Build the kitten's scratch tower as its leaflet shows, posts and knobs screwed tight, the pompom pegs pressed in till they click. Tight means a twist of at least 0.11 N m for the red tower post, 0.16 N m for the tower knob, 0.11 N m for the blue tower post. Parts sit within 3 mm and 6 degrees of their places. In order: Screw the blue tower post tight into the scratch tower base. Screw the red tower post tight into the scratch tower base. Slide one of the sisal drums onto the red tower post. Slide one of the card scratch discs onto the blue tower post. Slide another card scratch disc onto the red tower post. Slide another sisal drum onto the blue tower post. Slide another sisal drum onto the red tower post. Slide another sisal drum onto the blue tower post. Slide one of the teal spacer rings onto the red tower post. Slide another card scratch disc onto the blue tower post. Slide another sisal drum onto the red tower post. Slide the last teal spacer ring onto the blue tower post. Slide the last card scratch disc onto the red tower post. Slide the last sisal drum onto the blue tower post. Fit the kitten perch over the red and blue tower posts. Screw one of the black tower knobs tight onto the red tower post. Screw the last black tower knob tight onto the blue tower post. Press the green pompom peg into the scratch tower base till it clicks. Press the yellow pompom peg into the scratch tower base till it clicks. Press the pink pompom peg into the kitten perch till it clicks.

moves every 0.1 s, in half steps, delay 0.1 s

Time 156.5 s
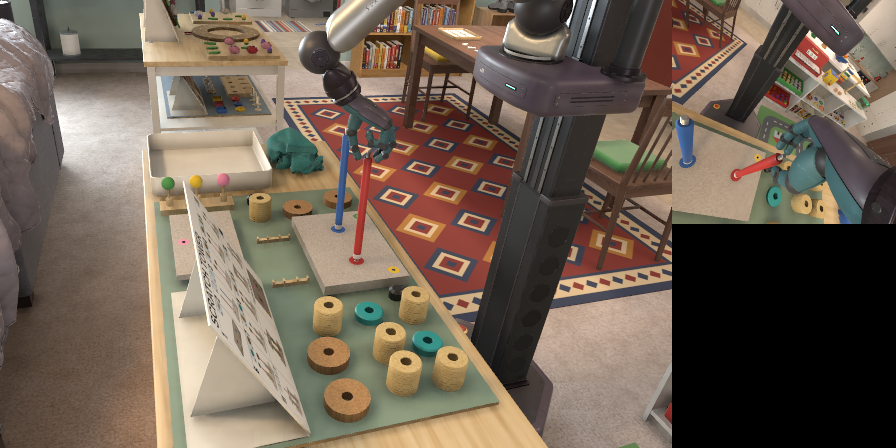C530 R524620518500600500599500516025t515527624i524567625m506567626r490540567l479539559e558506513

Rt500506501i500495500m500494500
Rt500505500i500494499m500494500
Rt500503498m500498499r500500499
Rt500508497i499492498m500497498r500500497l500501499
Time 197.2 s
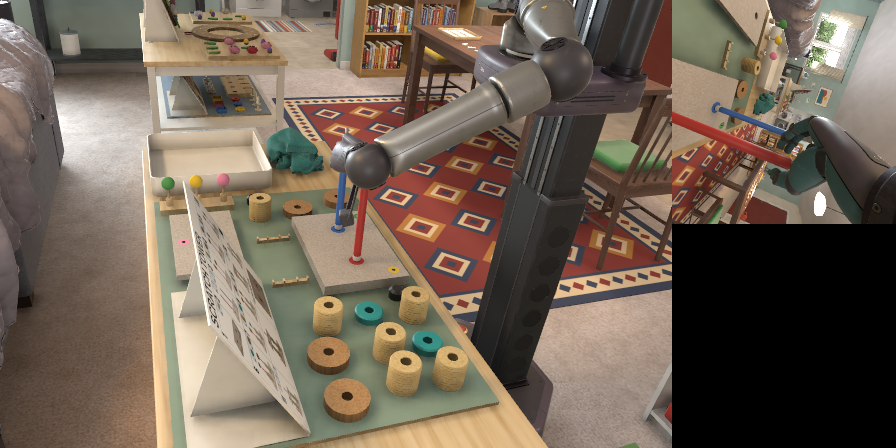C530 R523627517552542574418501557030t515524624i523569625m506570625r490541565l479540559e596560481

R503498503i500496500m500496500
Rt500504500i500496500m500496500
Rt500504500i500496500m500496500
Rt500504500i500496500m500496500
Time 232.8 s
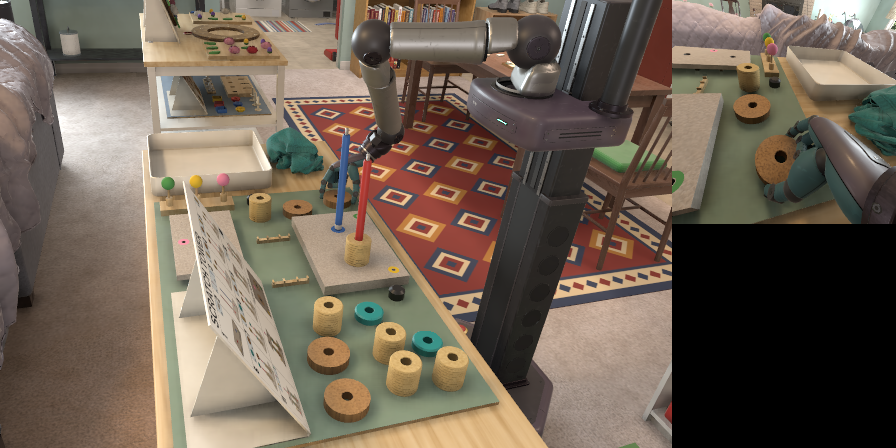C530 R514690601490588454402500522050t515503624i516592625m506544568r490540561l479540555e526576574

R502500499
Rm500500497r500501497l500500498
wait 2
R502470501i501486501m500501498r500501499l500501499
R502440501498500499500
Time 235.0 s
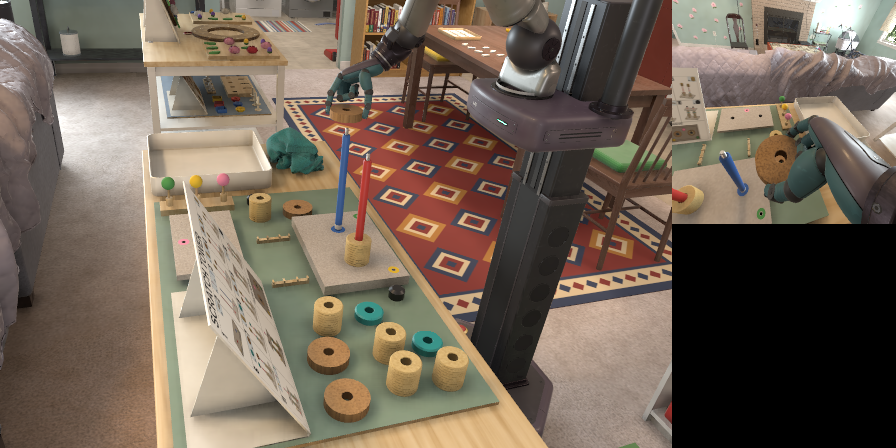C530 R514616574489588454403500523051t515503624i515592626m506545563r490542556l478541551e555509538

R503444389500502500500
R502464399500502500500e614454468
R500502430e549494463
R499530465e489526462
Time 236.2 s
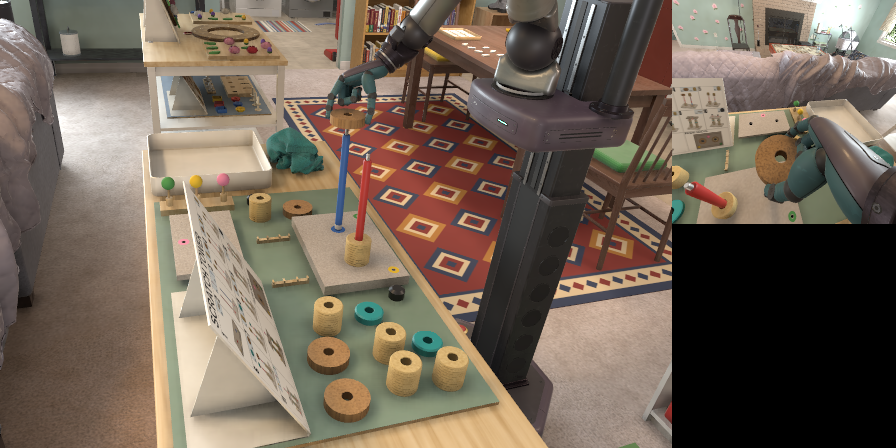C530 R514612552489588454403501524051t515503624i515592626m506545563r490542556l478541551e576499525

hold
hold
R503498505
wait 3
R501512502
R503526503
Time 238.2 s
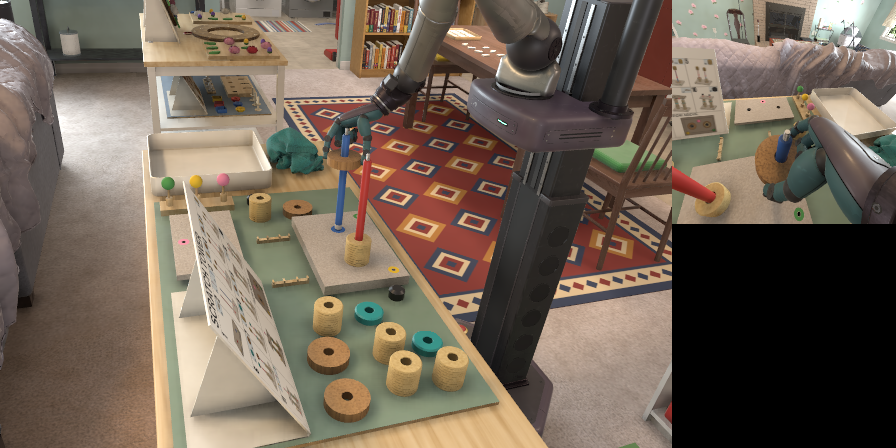C530 R514639552489588454403501524051t517503624i515592625m506545563r490543556l478541551e552529516

R503620503
R503620503
R501618502e469614506
R501612502e477608508
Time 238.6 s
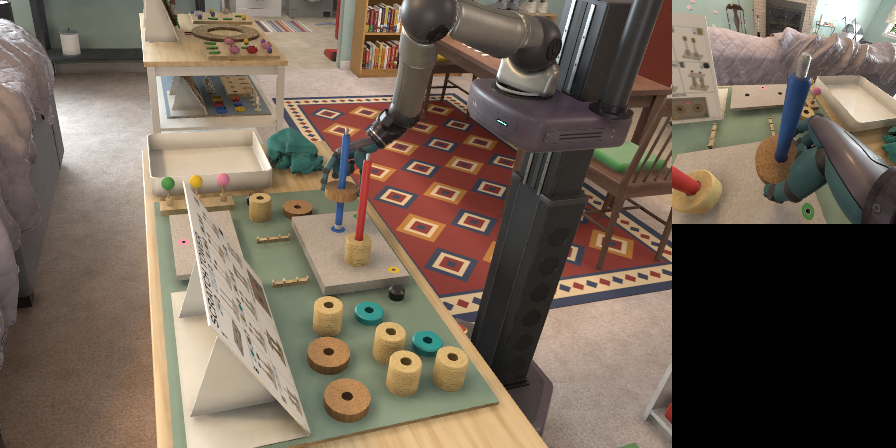C530 R514660552489588454403501524051t516503624i515592625m506545563r490543556l478541551e543550516

R501592502e484592506
R503570503
R501548502
R504536501
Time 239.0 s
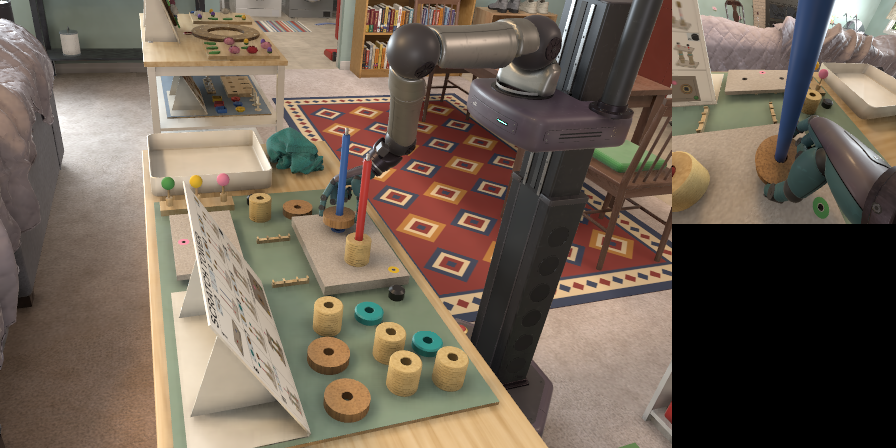C530 R514677553489588454403501524051t516503624i515592625m506545563r490543556l478541551e540566518

R501520502
hold
hold
hold
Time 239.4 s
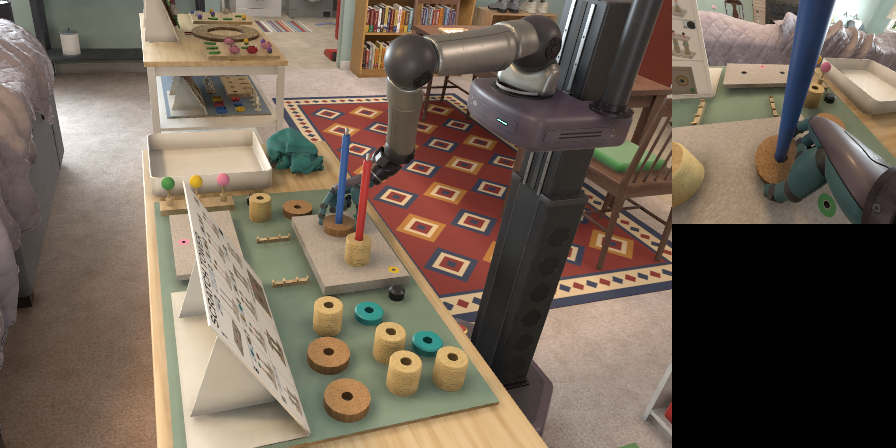C530 R514682553489588454403501524051t516503624i515592625m506545563r490543556l478541551e540570518

Rt499507501i500493501
Rt500499500i499500500
Rt500498500i500502500
R502496501t500496500i500504500
R502472501t500492500i501507500m500499503r500499502l500499502
R502442501i500505500m500499506r500498506l500499504e509452488
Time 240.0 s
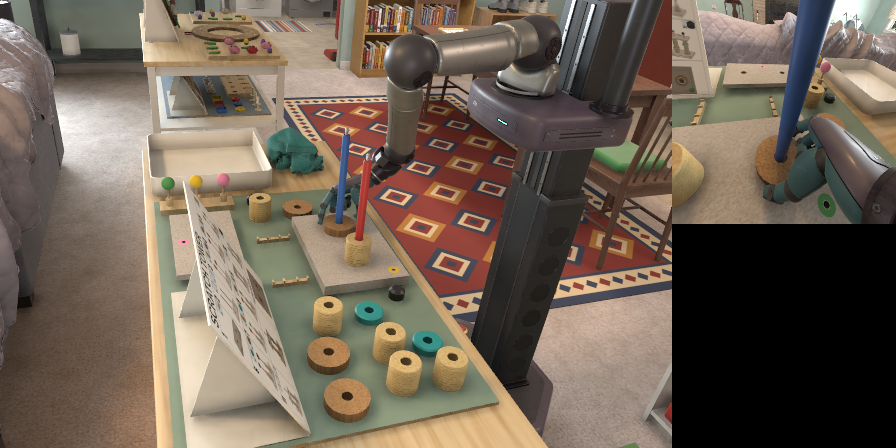C530 R515682553489588454403501524055t516500624i515595625m506545563r490543556l478541551e540570518

R499406502t500496500i500502500m500500507r500499504l500499503
R501382502i500499500m500500506r500499503l501499505
R499368502i500499500m500500505r500499505l501499504e528374489
R502364501m500500504l501499504e539370492
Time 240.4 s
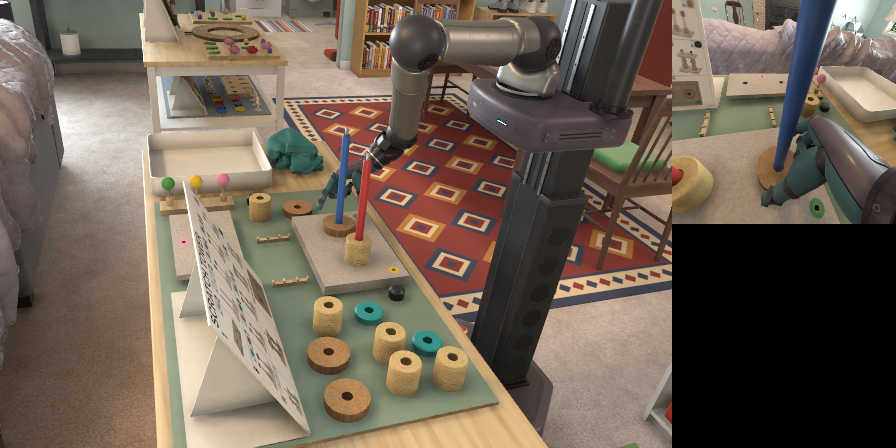C530 R514669553489588454403500525063t515494625i515600625m506544570r490541560l478540555e541558516

R502364501r500500504e549366496
R502364501e559360505
R501364502e571358513
R499368504e581360522
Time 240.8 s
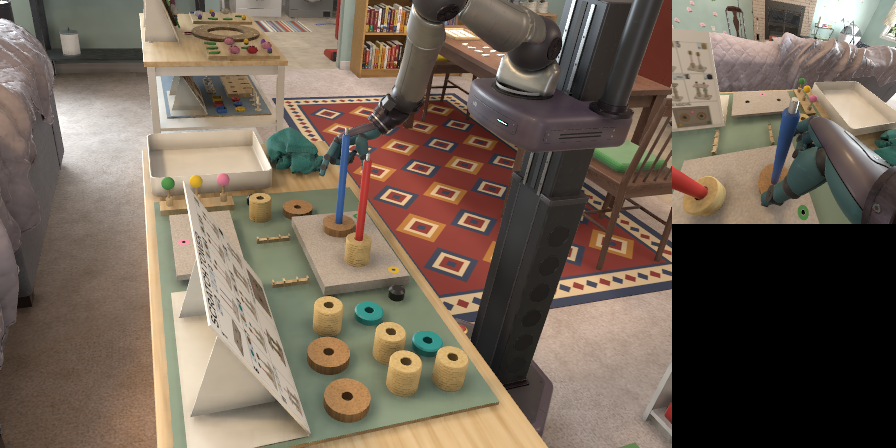C530 R514646552489588454403500525063t515494625i515599625m506544574r490540565l479539559e549535516

R490384514500498500500e570382533
R478412527500496500500
R463480544500492500500
R453546554500490500500
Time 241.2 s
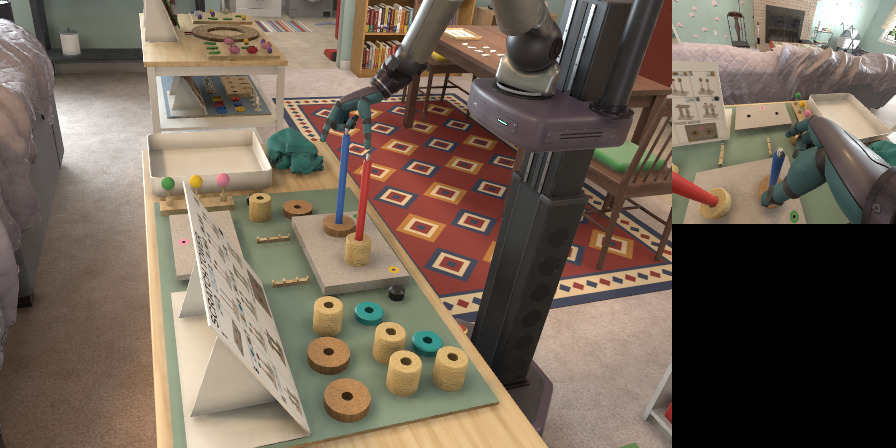C530 R513625554489588454403500524063t515494625i515599625m506544574r490540566l479539559e561514520

R449594559500488500500e386612540
R447610558499488502500e389626545
R449612559499488502500e402628550
R451610559499490502500e416622558
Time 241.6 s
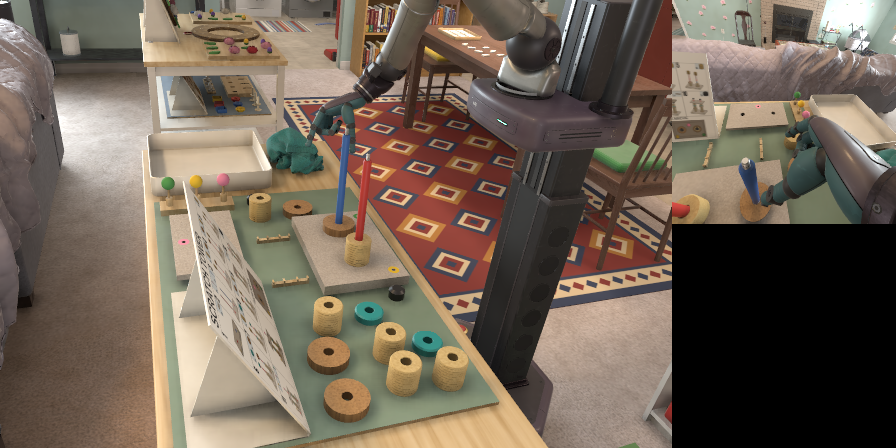C530 R504636563492588454401500517063t515494625i515599625m506544574r490540566l479539559e545527527

R451610559500490500500e430618560
R451612559500490500500e442614563
R450612555499490502500e453612568
R452606555501490502500e463606567
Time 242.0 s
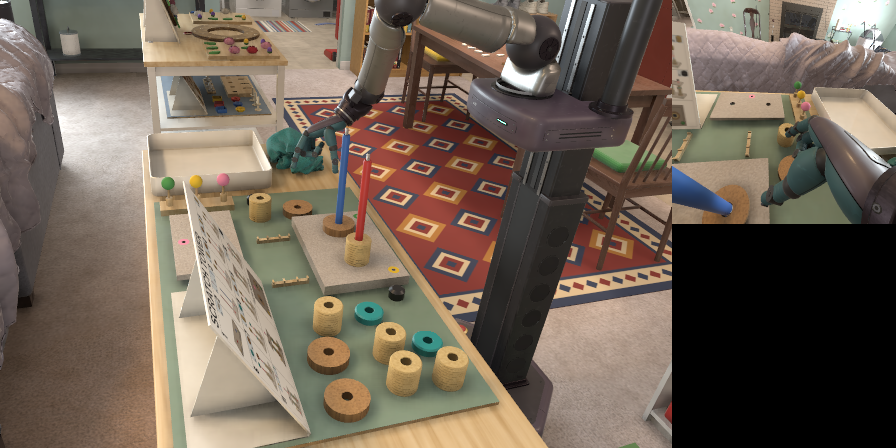C530 R495656573496588453401501510063t515494625i515599625m506544574r490540566l479539559e532548538

R459590545501492502500e476590560
R470566535502494501500e484570543
R482540520e494540523
hold
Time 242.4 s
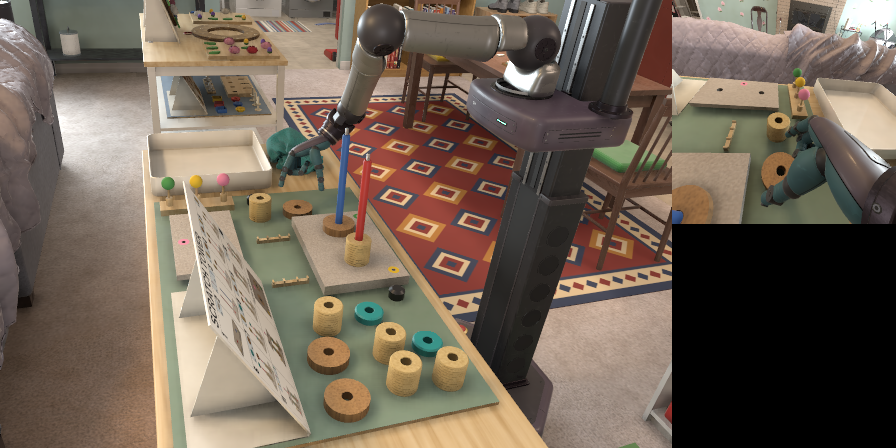C530 R488672581498588453400500505063t515494625i515599625m506544574r490540566l479539559e527564548

hold
hold
hold
hold
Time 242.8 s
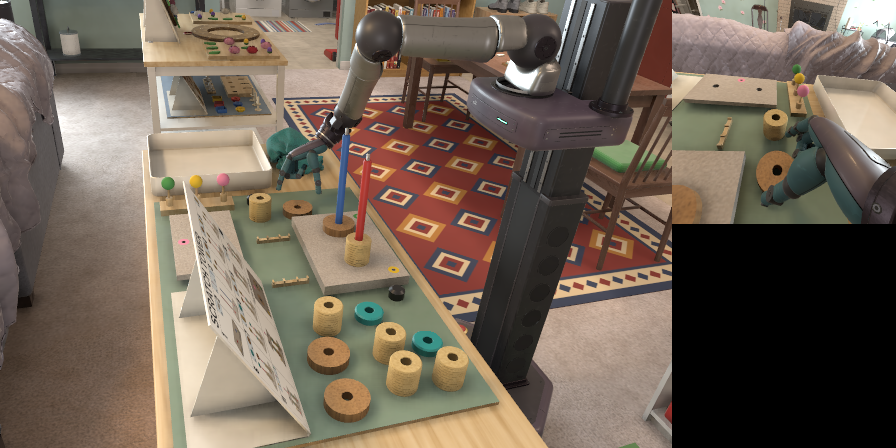C530 R487674582498588453400500505063t515494625i515599625m506544574r490540566l479539559e527566550

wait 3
R500498500
hold
hold
R502518501
R502540501499498502500
R502562501
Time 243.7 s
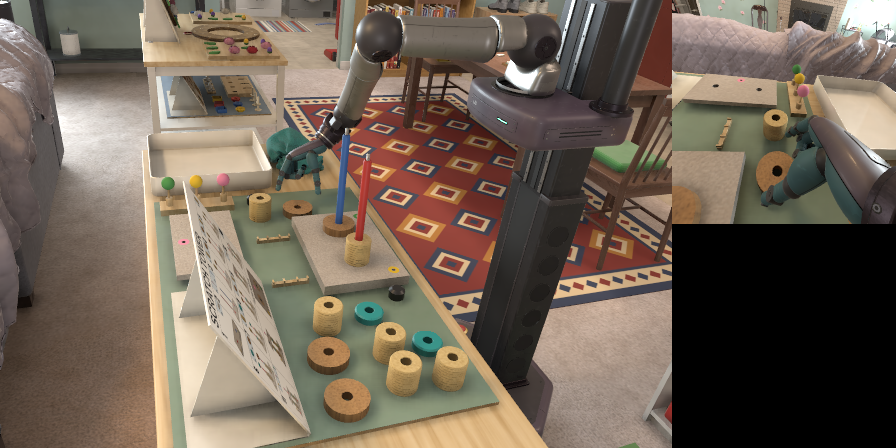C530 R487676582498589454400500504063t515494625i515599625m506544574r490540566l479539559e527567550

R502568501t500504500i500494500
R502560501
R502548501t500504500
R502530501498500499500t500504500i500495500e503530505
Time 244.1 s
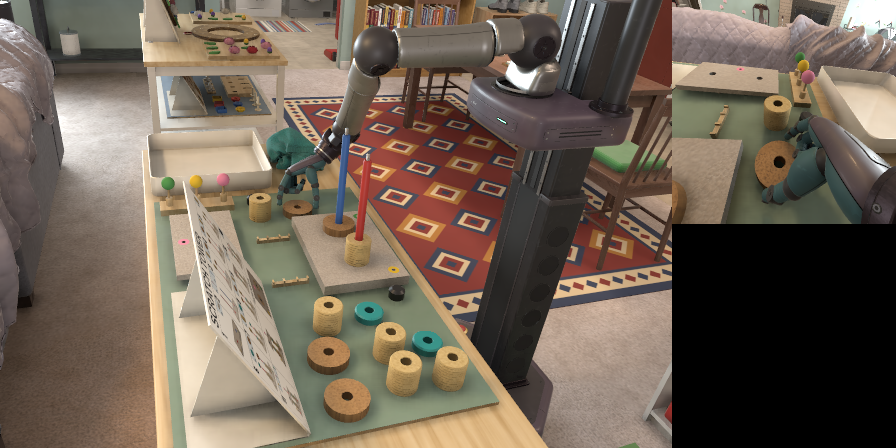C530 R487687582498588453400499504056t516497625i515594625m506544574r490540566l479539559e527575553

R502514501i500495500e501520502
Rt500504500i500495500
Rt499503500
Rt499508501i500492501m500500498r500500498l500500498
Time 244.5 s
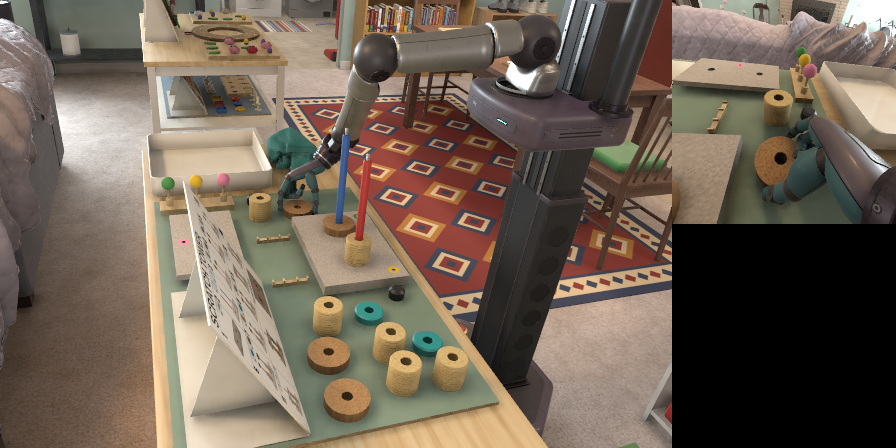C530 R486690582498588452400500504053t516499624i515591625m506544574r490540566l479539559e527579554

Rt499513501i500487501m500500497r500500497
Rt500513501m500500497l501500497
Rt500514501i500487500m500500497r500500497
Rm500500497r500500497l501501498
R502496501m500500497l501501498
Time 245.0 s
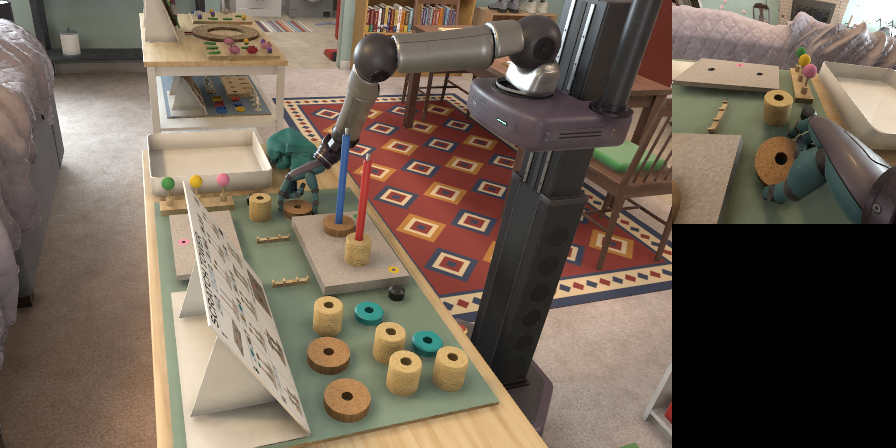C530 R487689582498588452400500504052t515500625i515590626m506544570r490540562l479539556e527579554

R502472501502500501500m500500497r500500497l500500498
R502440501502502501500i501487500m500500497l500500498
R502402501
R502378499m500500497r500501498l500501498
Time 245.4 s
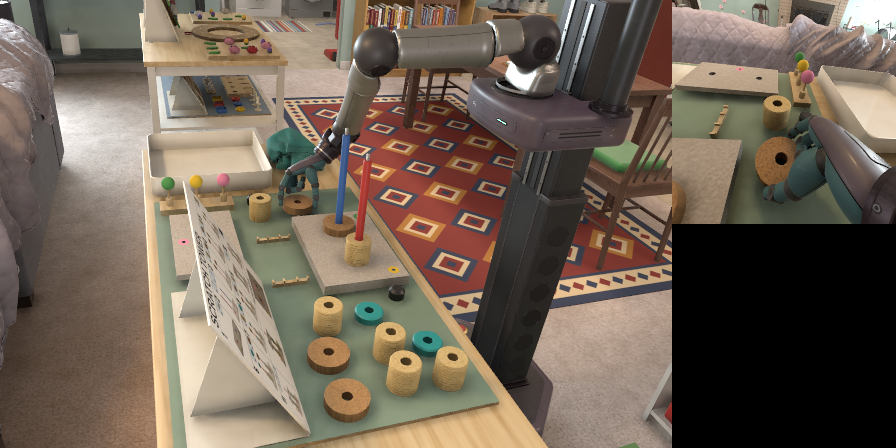C530 R487684582498588453400499504052t515500625i515590625m506544566r490540559l479540554e527575553

R502364501e509398465
R502360501e516398465
R502360501m500501499r500501499l500501499e521400466
R502360501e526398472
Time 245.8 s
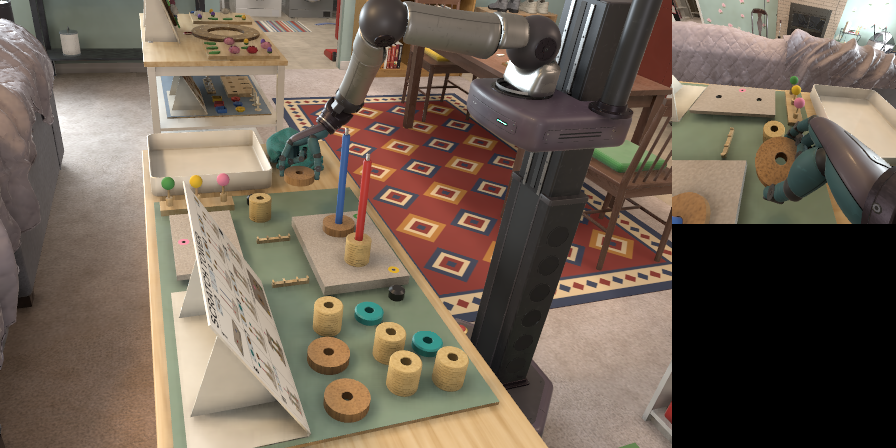C530 R487661582497589454400499505052t515500625i515590625m506544564r490541557l478541552e528558547

R502360501e531398475
R500360500r499501499e537398479
R502360501e541402478
R502360501e546406481
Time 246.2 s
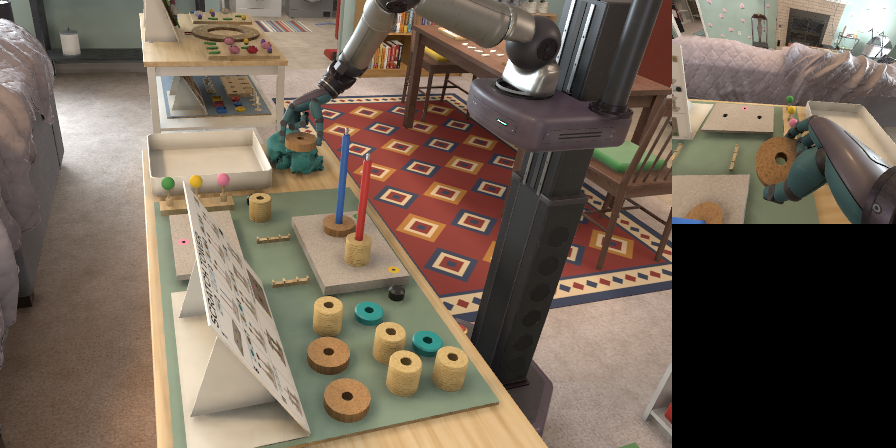C530 R487637582497589454400499505052t515500625i515590625m506545563r490542556l478542551e533541543

R502360499e551412479
R505364495e556416476
R520380470501504498500
R538404444500510500500
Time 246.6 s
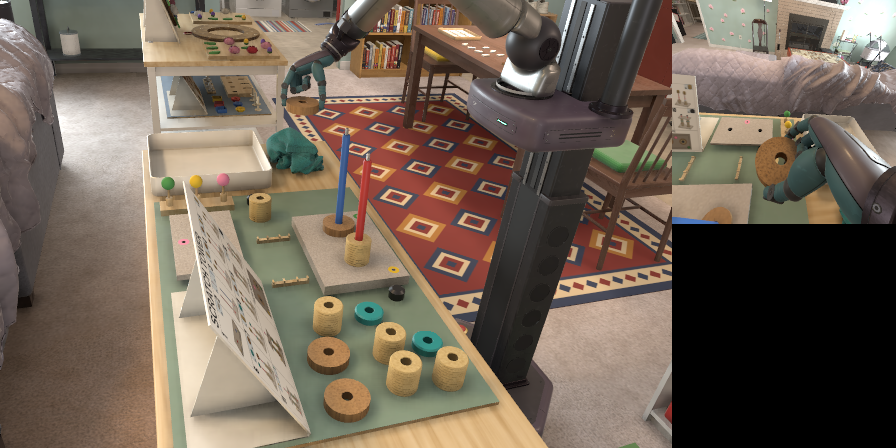C530 R487613582497589454400499505052t515500625i515590625m506545563r490542556l478542551e541525539

R555444411500514500500
R568480394500518500500e604450414
R572506385498520499500e607464409
R575516383498520499500e615472411
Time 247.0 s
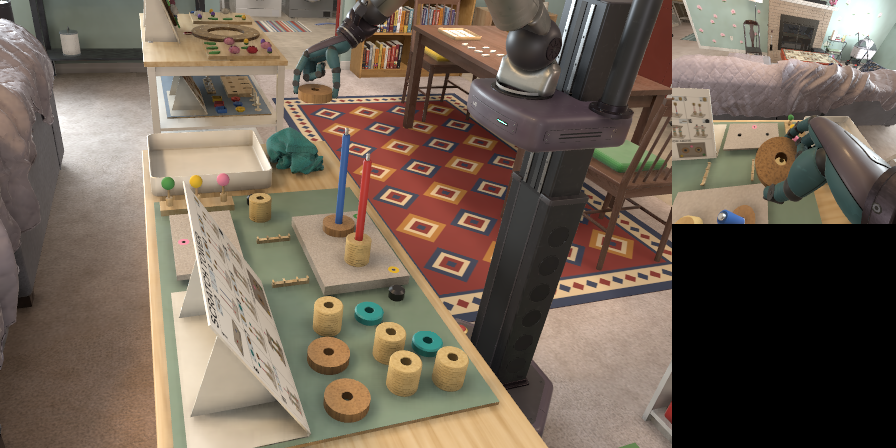C530 R496604567493589454401499514052t515500625i515590625m506545563r490542556l478542551e558512527

R575518383500520500500e625474420
R577518384501520498500t501514500i500487500r500501500e638478427
R575518383501520498500e646484434
R575518383500520500500e654492444
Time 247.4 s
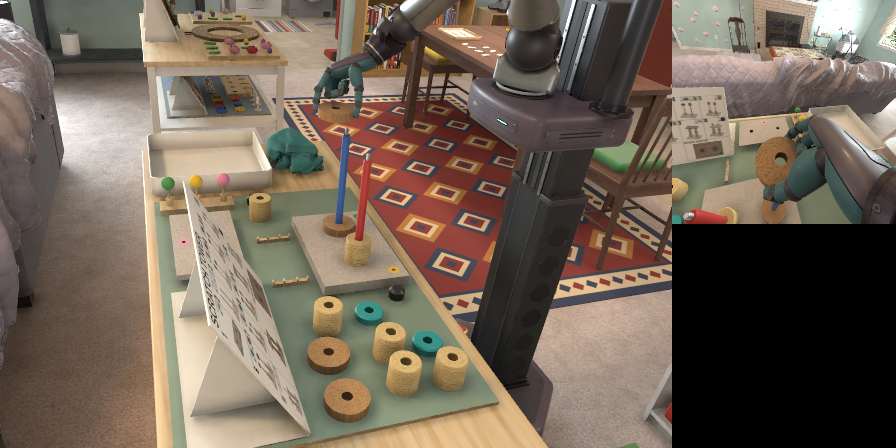C530 R508607546488589455403500526052t515501625i515590625m506545563r490542556l478542551e578507513

R575518383500520500500e659498456
R573516389500520500500e658502468
R565514405500516500500e635504482
R550510429500512500500e603508492
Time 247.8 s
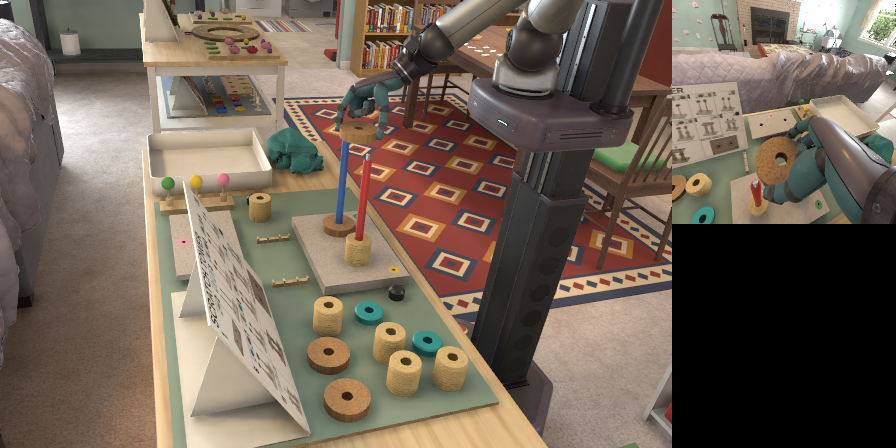C530 R520610526482589457407500537052t516501624i515590625m506545563r490543556l478542551e605507504

R529506460e560504500
R513502483
hold
R500500500498500499500
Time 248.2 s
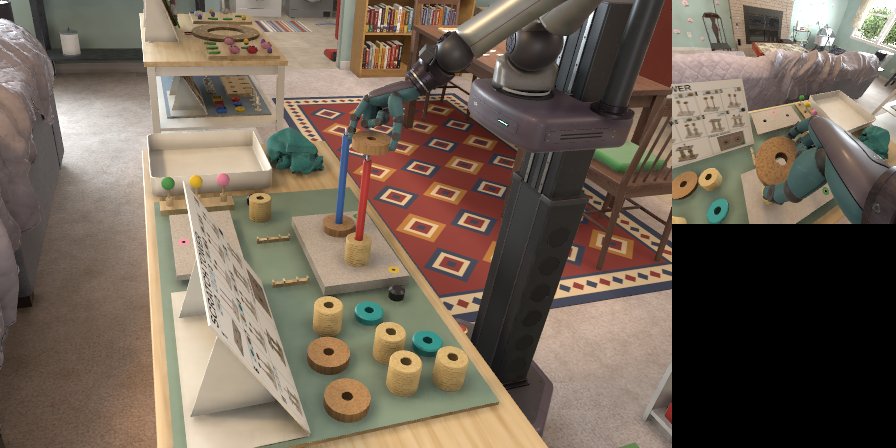C530 R525612519481589458409499541052t516501624i515590625m506545563r490543556l478542551e619507503

hold
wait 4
R499498504
hold
hold
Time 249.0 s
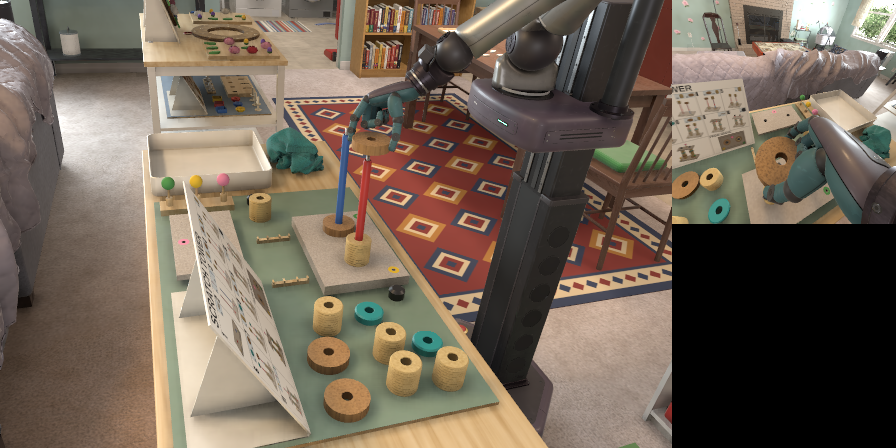C530 R525612519481588457409500541052t516501624i515590625m506545563r490543556l478542551e618507503

hold
R499514504
R497526503
R498538501
R498538501
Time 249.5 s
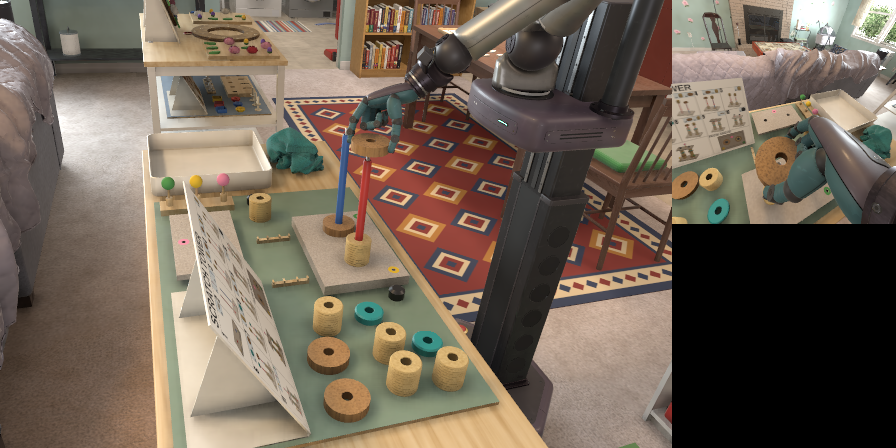C530 R525613519481588457409500541052t516501624i515590625m506545563r490543556l478542551e617510501

R501540502
R501540504e490558458
R501544504
R501554502
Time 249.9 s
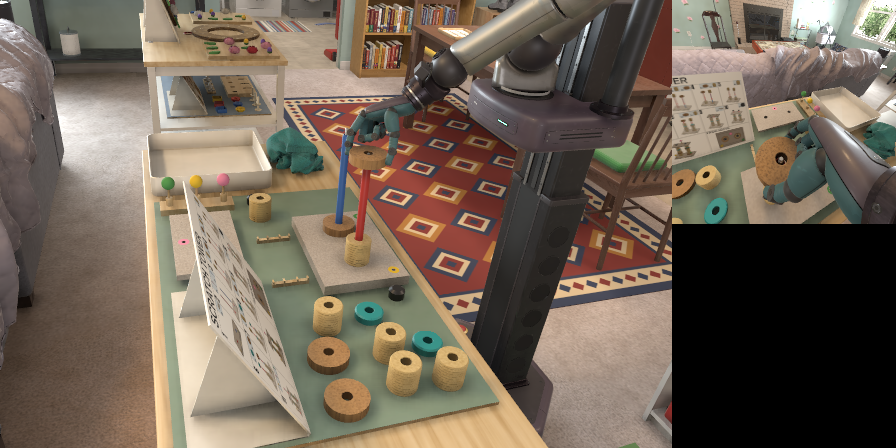C530 R524620519481588457409500541052t516501624i515590625m506545563r490543556l478542551e614518494

R501576502t499514501i501487500
R501600502e480630443
R501616502e486650444
R501624504e489658456
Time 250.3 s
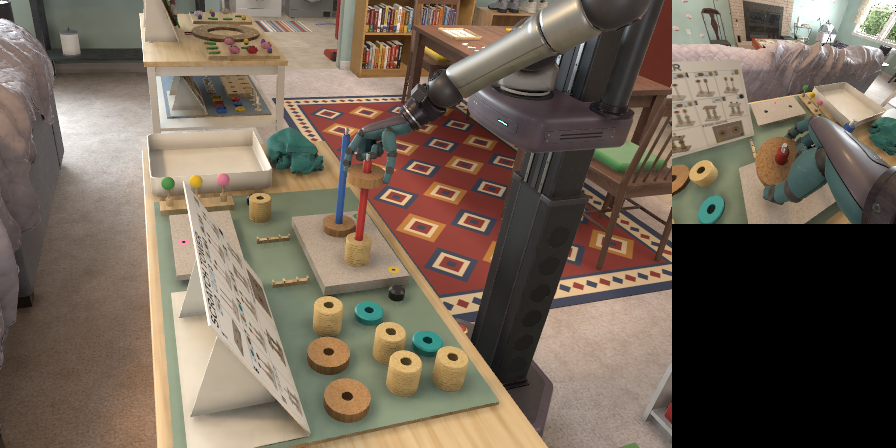C530 R524633519481588457409500541052t515500624i515590625m506545563r490543556l478542551e611534486

R501624504e491648471
R501622504e494634482
R503602503e500608492
R503580503
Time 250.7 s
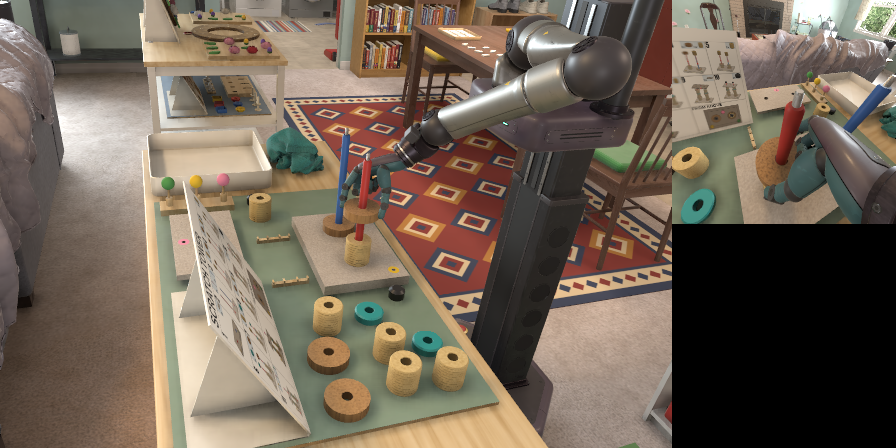C530 R524654519481588457409500541052t514501625i515590625m506545563r490543556l478542551e609560479

R503554503
R501538502
R501522504
R501510504t502514501
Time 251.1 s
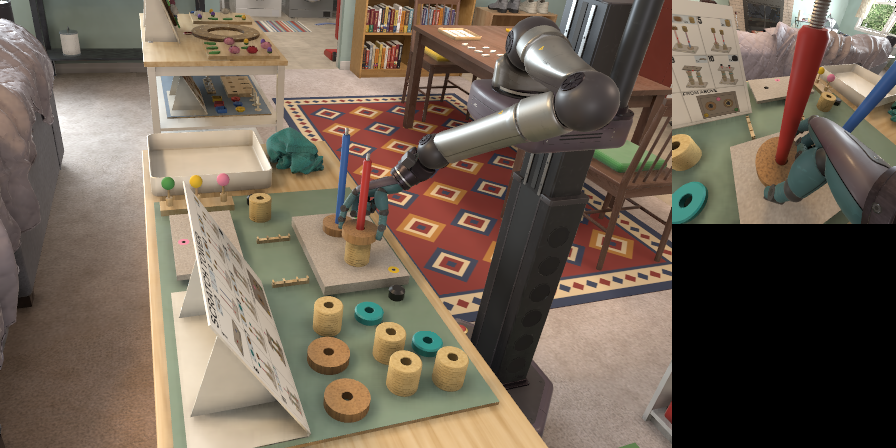C530 R525666519481588457409500541052t514501625i515590625m506545563r490543556l478542551e609572479

hold
R501500502
hold
Rt499510501i500490501
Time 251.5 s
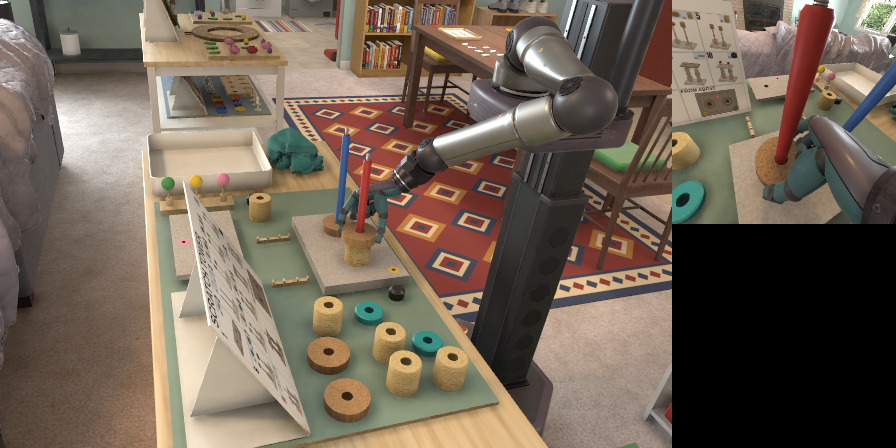C530 R524667519481588457409500541052t516500625i515590626m506545563r490543556l478542551e609573479

Rt500503500i500497500
Rt500499500i500501500
Rt500497500i500503500
R499496502t500495500i500505500
R499472502t500493500i500509500m500499505r500499502l500499501e504478499
R499442502t499504500i500495500m500498511r500497510l501497508
R501408502t499511500i500495500m500499510l501498508
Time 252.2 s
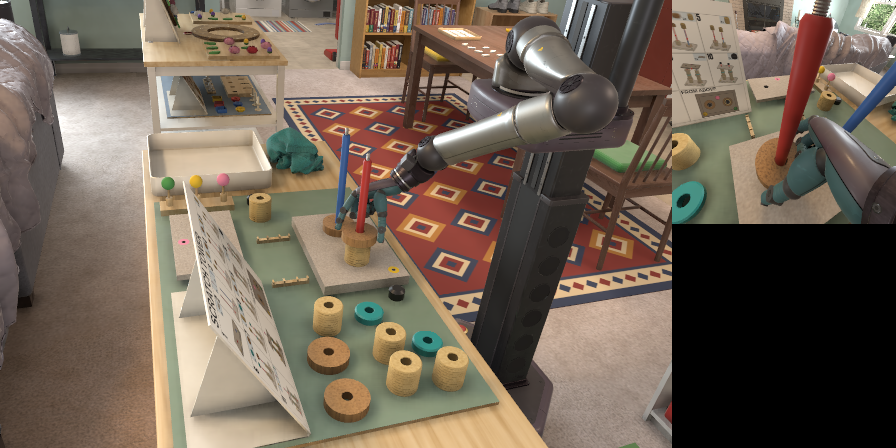C530 R524665519481588457409500541064t516493625i515599626m506544566r490542557l478541552e609572479

R501388502t499511500i500491500r500499507e505382505
R501372502t500502499e512364516
R501368502t500499500i500501500e518354527
R502366501t500503500i500496500r500500499
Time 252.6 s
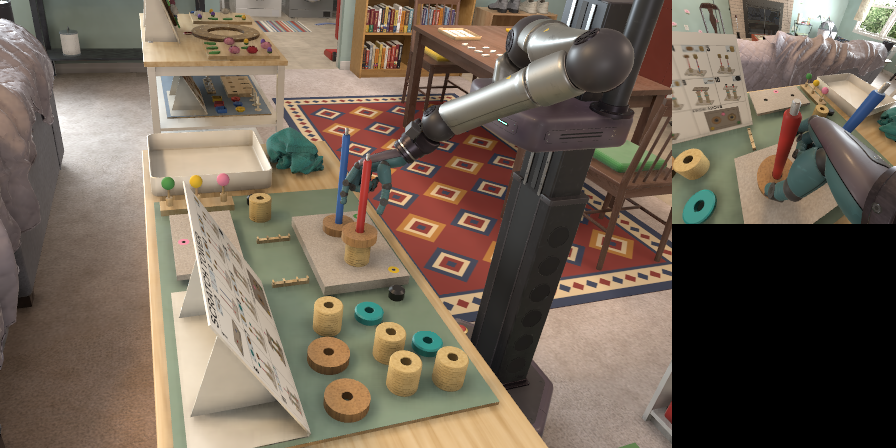C530 R524646519481589458409500541048t515503625i515589626m506544574r490540566l479539559e610554480

R501368502t500502500i500499500r501500500
R501368502t500504500i500497500r500500499e530330581
R498372508t500499500i500501500r500500501e534336598
R482386522500496500500t500504500i500496500r500500499e506358601
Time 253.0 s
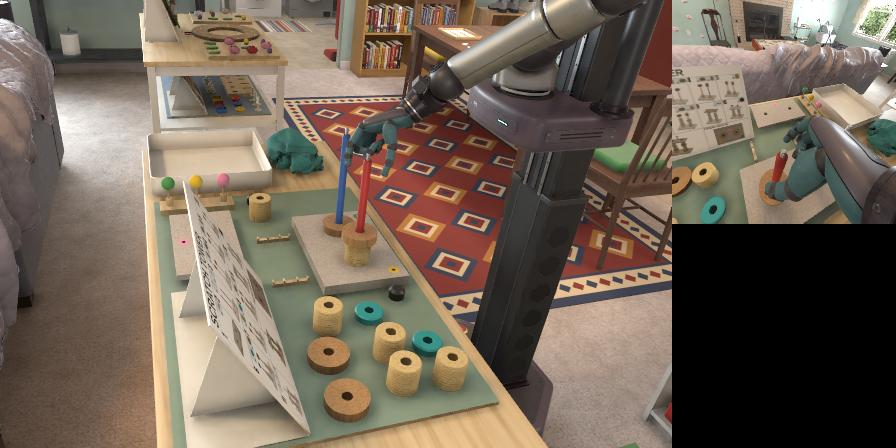C530 R524623519481588458409500541045t515506625i515587626m506544574r490540566l479539559e613526489

R460408541500490500500t500499500i500501500r500500501
R432454560500484500500
R414498572499478502500e355512509
R406532580500476500500e325558488
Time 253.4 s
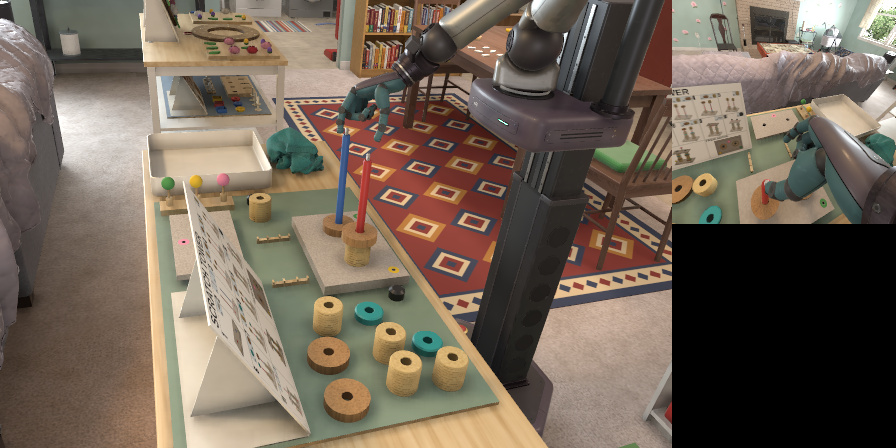C530 R517609526483589457406500535045t515506625i515588626m506544574r490540566l479539559e609505505

R406544582500476500500e319574497
R407546585500476500500e321576520
R408546587498476501500e330576539
R410546588498476501500e345576554
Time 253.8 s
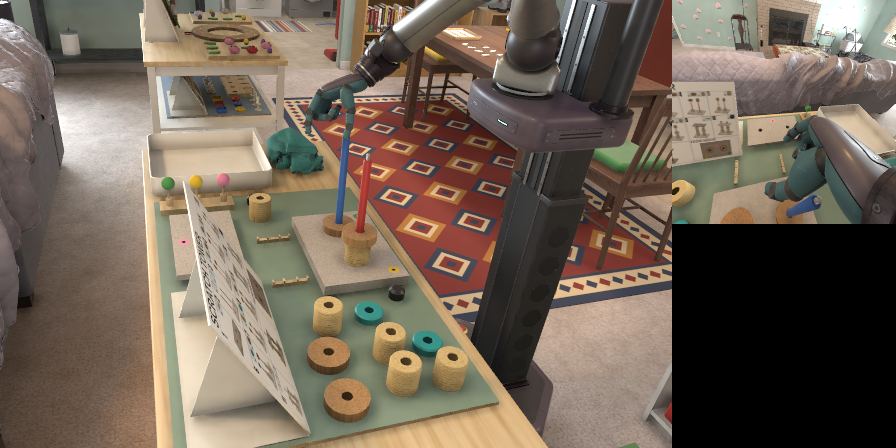C530 R501617539490589455402500521046t515505625i515588626m506544574r490540567l479539559e579516505

R409546585498476499500e360576566
R409546585500476500500e374576576
R407546585500476500500e387576584
R409546585499476502500e398578589
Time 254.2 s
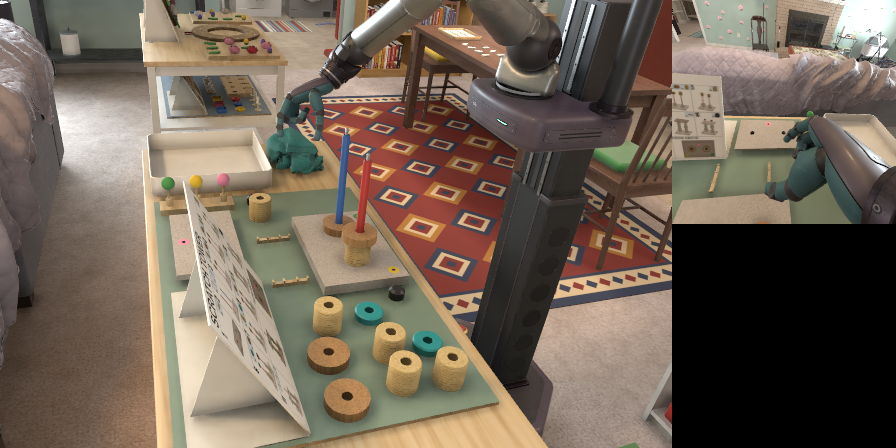C530 R485625553497588453400500507046t515505625i515588626m506544574r490540567l479539559e553529515

R409546583499478502500e409580594
R413556578499476502500
R421568572499478502500
R440590554499484502500
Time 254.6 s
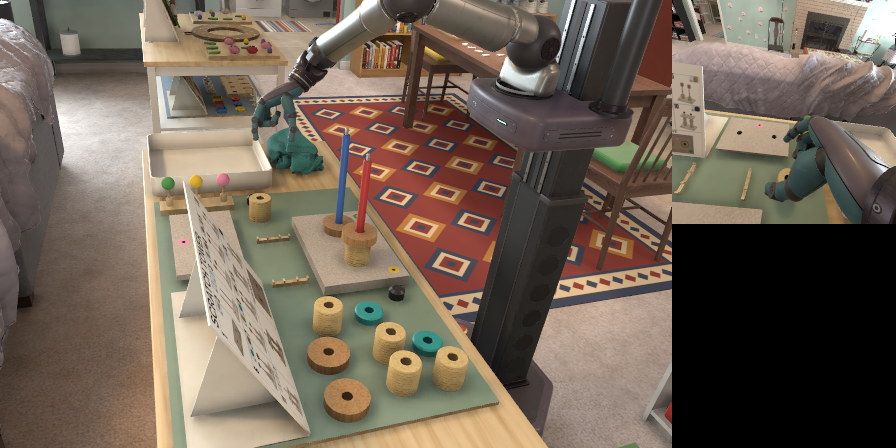C530 R469634567504588453400500492046t515505625i515588626m506544574r490540567l479539559e537542531

R462608535
R483620516e475594541
R495622505
R500604500
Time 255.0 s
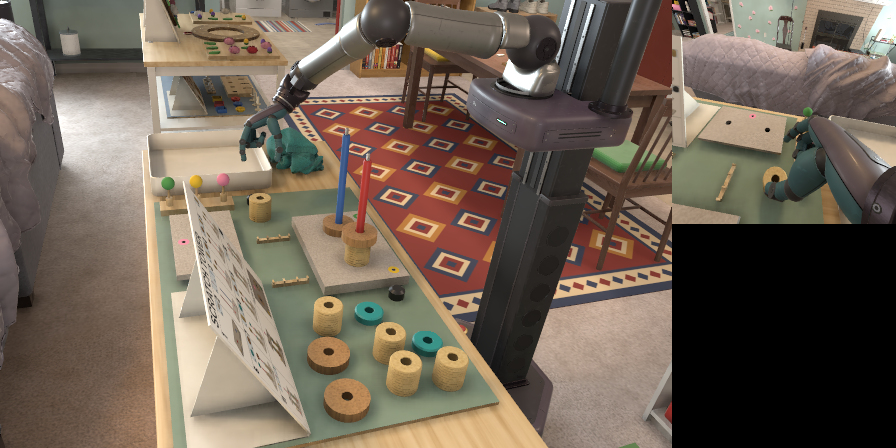C530 R463652573507588453401500486046t515505625i515588626m506544574r490540567l479539559e529558544

R502580499
R502544501
R502520501
hold
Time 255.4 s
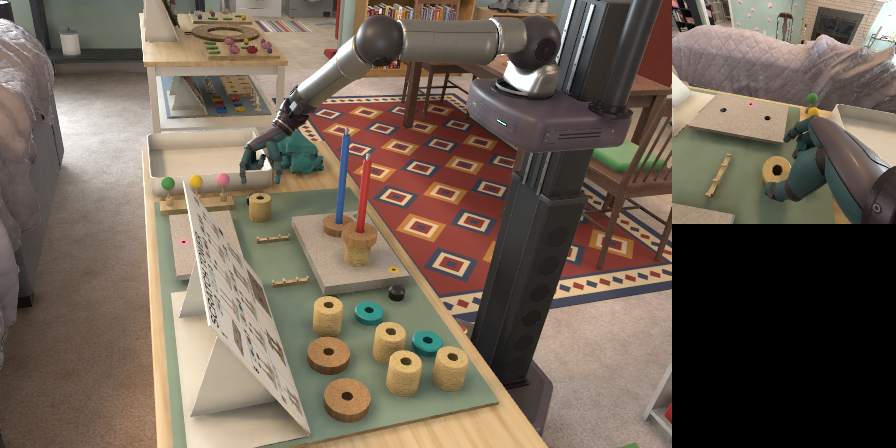C530 R462665573506588453401500487046t515505625i515588626m506544574r490540567l479539559e527568547

hold
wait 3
R504498499
hold
hold
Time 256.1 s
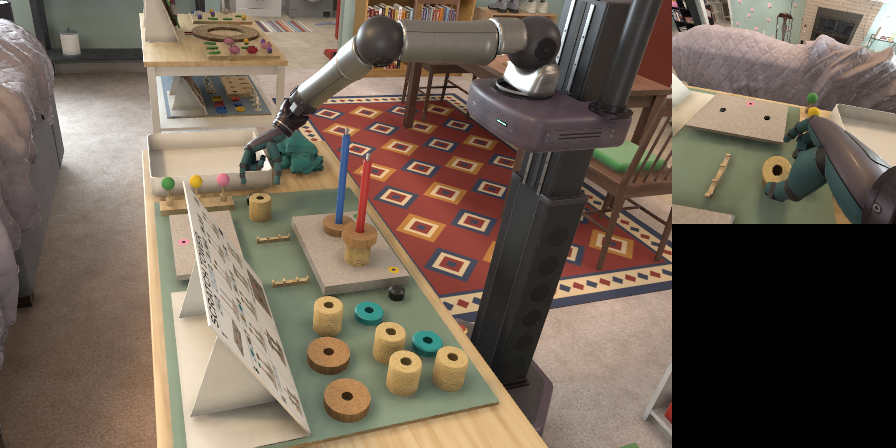C530 R463666573506588453401499487046t515505625i515588626m506544574r490540567l479539559e527568547

hold
hold
R502520501
R502542501501500498500
R504562501
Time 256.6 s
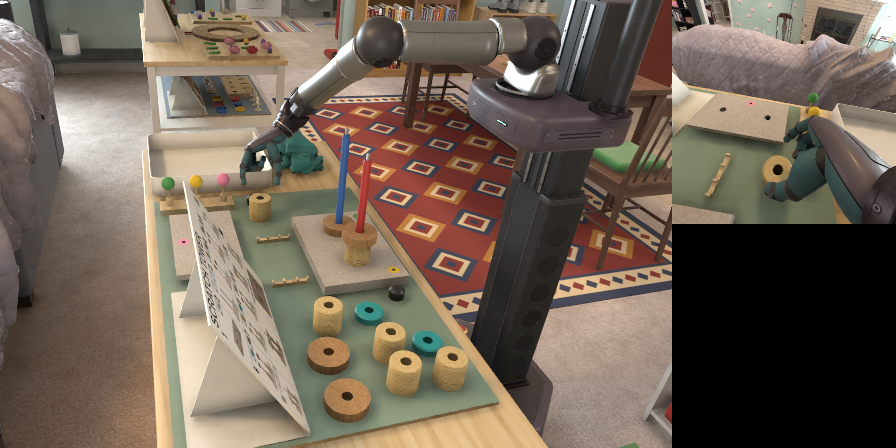C530 R463667573506588453401499487046t515505625i515588626m506544574r490540567l479539559e527569547

R502564499t500503500i500497500
R504558501e503548511
R502548501t500503500
R502532501t500503500i500497500
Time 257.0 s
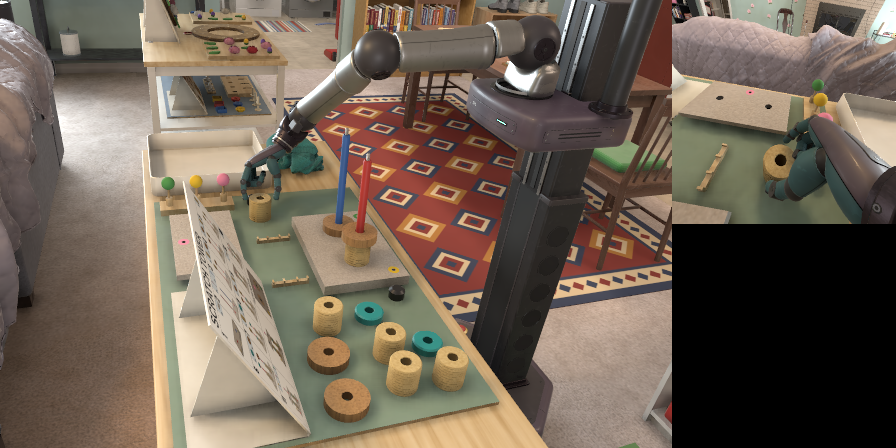C530 R463678573507588453401501487042t515507625i515586626m506544574r490540567l479539559e527576550

Rt500503500i500497500
Rt500503500i500497500
Rt500503500i500496500
Rt500503500i500496500
Rt500503500i500501500
